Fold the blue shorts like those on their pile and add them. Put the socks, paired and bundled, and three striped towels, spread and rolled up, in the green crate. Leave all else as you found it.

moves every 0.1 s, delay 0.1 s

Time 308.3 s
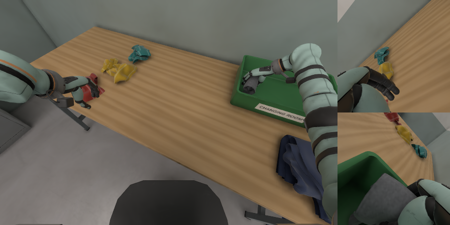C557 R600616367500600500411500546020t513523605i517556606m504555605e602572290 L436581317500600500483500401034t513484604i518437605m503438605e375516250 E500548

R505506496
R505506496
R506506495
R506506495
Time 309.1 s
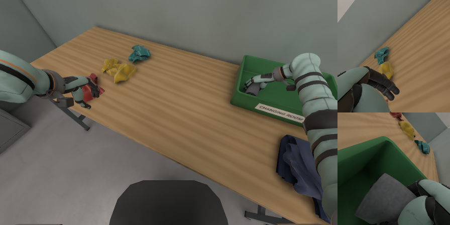C557 R605623365500600500412500547020t513523605i517556606m504555605e602574289 L436581317500600500483500401034t513484604i518437605m503438605e375516250 E500548

R504507497500501500500
R503508497
R502507497500501500500
R501505497
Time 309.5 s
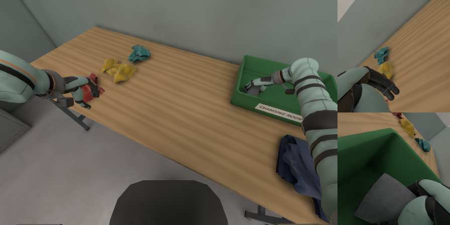C557 R606627364500600500413500548020t513523605i517556606m504555605e602575289 L436581317500600500483500401034t513484604i518437605m503438605e375516250 E500548

R501503498
R500501498
hold
hold
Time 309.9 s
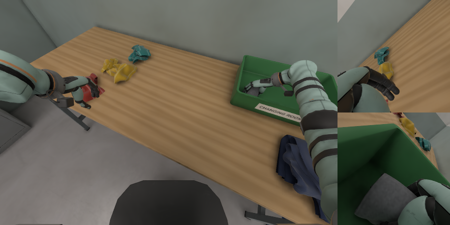C557 R607629364500600500413500549020t513523605i517556606m504555605e601575289 L436581317500600500483500401034t513484604i518437605m503438605e375516250 E500548

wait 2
R499499499t500498500i500502500m500502500
R499499499500501500500t500485502i500514502m500515502
Rt500472500i500525501m500529501
R498498499t500470498i500526499
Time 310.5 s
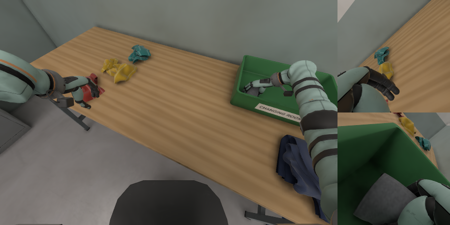C557 R607629364500600500413500550035t513516606i518564607m504562606e601575289 L436581317500600500483500401034t513484604i518437605m503438605e375516250 E500548

R498499499i500520496m500527497
Rm500520496
R498499499m500515496
hold
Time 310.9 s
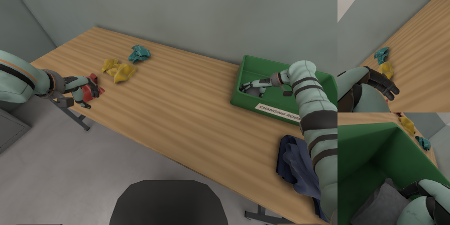C557 R607629364500600500413500550081t513490603i517586605m504593604e601575289 L436581317500600500483500401034t513484604i518437605m503438605e375516250 E500548

Rm500497501
R499498499m500493502
Rm500493502
R498498499m500496501
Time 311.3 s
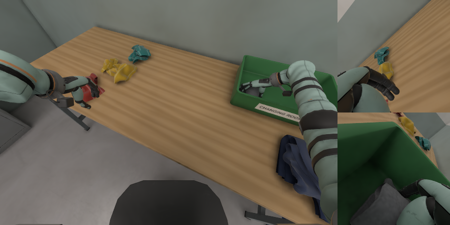C557 R606630365500600500413500550081t513490603i517586605m503594604e601575289 L436581317500600500483500401034t513484604i518437605m503438605e375516250 E500548

hold
hold
R499499498
Rm500499500
R498498499
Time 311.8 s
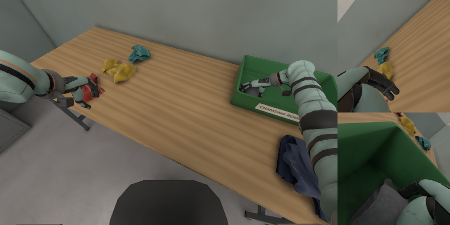C557 R606630365500600500413500550081t513490603i517586605m504590605e600576289 L436581317500600500483500401034t513484604i518437605m503438605e375516250 E500548

R498498499
hold
hold
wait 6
R499493498
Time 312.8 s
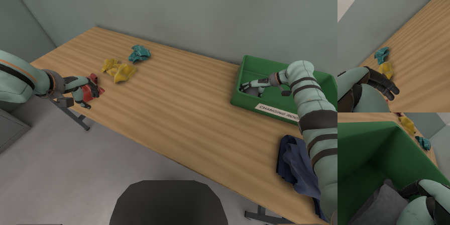C557 R605630365500600500413500550081t513490603i517586605m504590605e600576289 L436581317500600500483500401034t513484604i518437605m503438605e375516250 E500548

R499487498
R499481498
R499477498
R500476498
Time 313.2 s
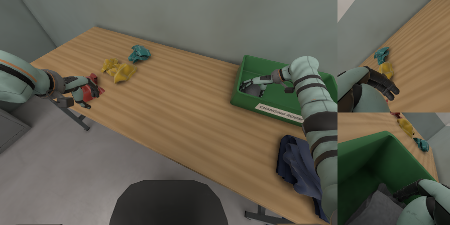C557 R605624365500600500413500550081t513490603i517587605m504590605e602575288 L436581317500600500483500401034t513484604i518437605m503438605e375516250 E500548

R499475498500501500500
R499475498500502500500
R500476497500503500500
R499476497500503501500
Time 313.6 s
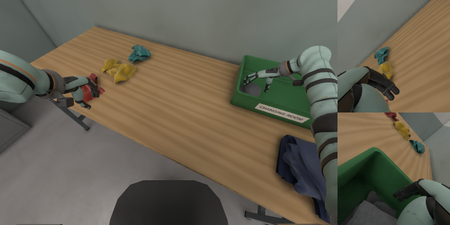C557 R605614365501600500414501551081t513490603i517587605m504590605e606574286 L436581317500600500483500401034t513484604i518437605m503438605e375516250 E500548

R499476497500503501500
R498476497500503500500
R498476496500505500500
R495477494500508501500
